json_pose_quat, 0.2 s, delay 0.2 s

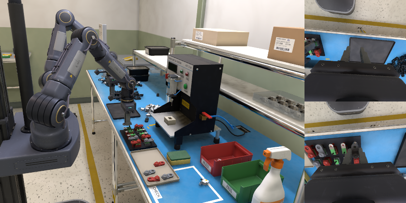R 430 57 64, 0 0 -100, -2 100 0, 21. L 389 272 153, 0 0 -100, -2 100 0, 30. Base. Camera 139 -1120 622, 32 88 -34, 94 -33 5
{"right": {"position": [0.430, 0.057, 0.064], "rotation": [0.000, 0.010, -1.000, -0.001], "gripper": 0.021}, "left": {"position": [0.389, 0.272, 0.153], "rotation": [0.002, -0.009, 1.000, 0.000], "gripper": 0.030}, "base": [0.000, 0.000, 0.000]}

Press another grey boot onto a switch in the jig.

{"right": {"position": [0.431, 0.057, 0.044], "rotation": [0.001, 0.006, -1.000, 0.000], "gripper": 0.000}}
